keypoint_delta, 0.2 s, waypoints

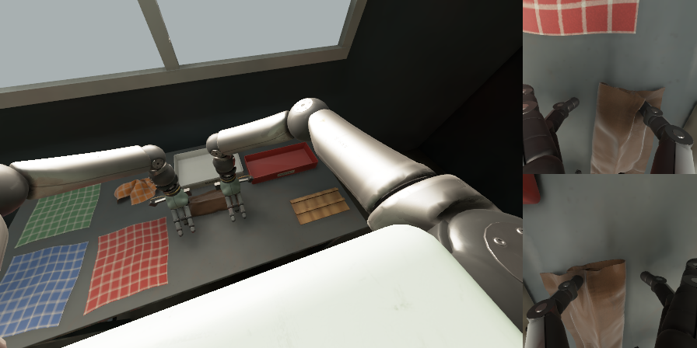R -121 699 363, 4 99 -13, 31 -14 -94, 85, tips 0 -50 145, 23 103 129, 0 53 147, -23 102 130. L -316 699 306, 5 99 -14, -31 15 94, 88, tips 0 52 146, 23 -103 129, 0 -53 146, -23 -103 129. Base. Head -18 54. Camera 1545, 0 81 59, 100 0 0

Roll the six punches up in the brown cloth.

R500505500502503499504497491t500499501i500500501m500501500r500501499 L499505500503502489500498498t500497500i500500500m500499500r500500500 B500500500
